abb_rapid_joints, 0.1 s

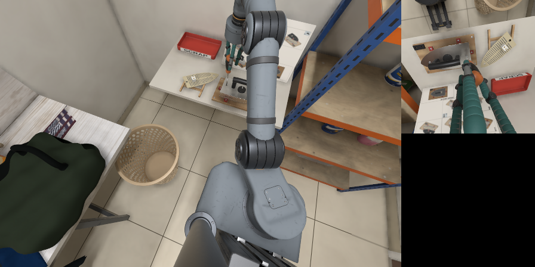R joints -37 14 50 53 -27 91 142, 625 279 221, 0 0 -100, -55 83 0, 38. Torso joints 850. Base. Camera -7 190 810, 37 15 -92, 36 -93 0
MoveAbsJ [-37.1,14.3,50.1,53.1,-27.4,91.4,142.2], vmax, fine, tool0;
g_MoveTo 38.0;
Set_torso [849.7];
Set_base [0.0,0.0,0.0];

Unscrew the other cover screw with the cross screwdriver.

MoveAbsJ [-32.4,8.5,50.4,53.7,-26.7,91.0,113.8], vmax, fine, tool0;
g_MoveTo 24.1;
Set_base [0.2,0.0,0.0];
